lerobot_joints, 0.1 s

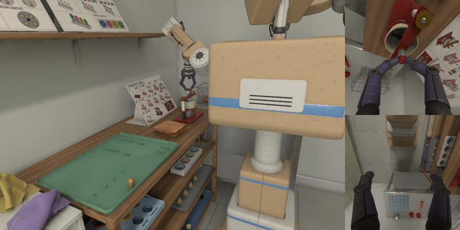R joints 141 -10 -100 90 -68 49 106, 283 15 329, 0 0 -100, 0 100 0, 126, tips 0 -74 146, 0 74 147. L joints -36 133 13 91 -48 16 65, 444 544 209, 26 17 -95, -52 85 1, 13, tips 0 15 146, 0 -15 146. Torso joints 543. Base. Camera -855 -42 518, 83 46 -33, 47 -88 -5
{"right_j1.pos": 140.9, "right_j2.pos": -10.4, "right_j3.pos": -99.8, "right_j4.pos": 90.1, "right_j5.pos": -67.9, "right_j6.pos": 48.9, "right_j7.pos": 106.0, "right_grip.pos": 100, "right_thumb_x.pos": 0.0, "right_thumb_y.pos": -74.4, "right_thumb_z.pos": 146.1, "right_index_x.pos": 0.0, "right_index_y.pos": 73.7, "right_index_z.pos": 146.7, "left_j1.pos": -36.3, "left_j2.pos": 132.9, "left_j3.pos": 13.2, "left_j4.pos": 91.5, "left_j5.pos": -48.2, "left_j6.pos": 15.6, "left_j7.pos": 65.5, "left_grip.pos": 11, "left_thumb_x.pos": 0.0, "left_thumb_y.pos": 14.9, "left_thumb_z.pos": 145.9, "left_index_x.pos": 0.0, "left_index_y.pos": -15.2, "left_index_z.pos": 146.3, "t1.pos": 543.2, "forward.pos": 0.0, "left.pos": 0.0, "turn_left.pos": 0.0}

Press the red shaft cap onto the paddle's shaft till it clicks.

{"right_j1.pos": 140.9, "right_j2.pos": -10.4, "right_j3.pos": -99.8, "right_j4.pos": 90.1, "right_j5.pos": -67.9, "right_j6.pos": 48.9, "right_j7.pos": 106.0, "right_grip.pos": 100, "right_thumb_x.pos": 0.0, "right_thumb_y.pos": -74.4, "right_thumb_z.pos": 146.1, "right_index_x.pos": 0.0, "right_index_y.pos": 73.6, "right_index_z.pos": 146.8, "left_j1.pos": -36.7, "left_j2.pos": 132.7, "left_j3.pos": 13.3, "left_j4.pos": 91.4, "left_j5.pos": -47.9, "left_j6.pos": 15.3, "left_j7.pos": 65.5, "left_grip.pos": 0, "left_thumb_x.pos": 0.0, "left_thumb_y.pos": 9.1, "left_thumb_z.pos": 143.4, "left_index_x.pos": 0.0, "left_index_y.pos": -6.8, "left_index_z.pos": 143.0, "t1.pos": 543.2, "forward.pos": -0.1, "left.pos": 0.0, "turn_left.pos": 0.0}
